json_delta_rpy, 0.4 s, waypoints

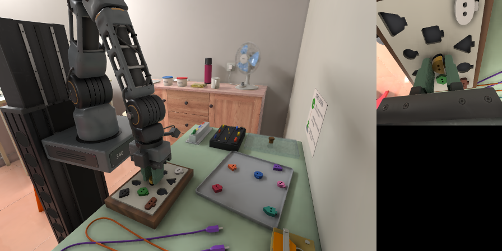R 350 -120 53, 0 0 -100, 99 -12 0, 22. Base. Camera 586 -482 377, -31 87 -39, 94 33 -2

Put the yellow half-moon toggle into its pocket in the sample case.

{"arm": {"position": {"x": -0.2, "y": 0.1, "z": -6.2}, "grip": 0.00}, "base": {"forward": 0.2, "left": 0.0, "turn_left": 0.0}}
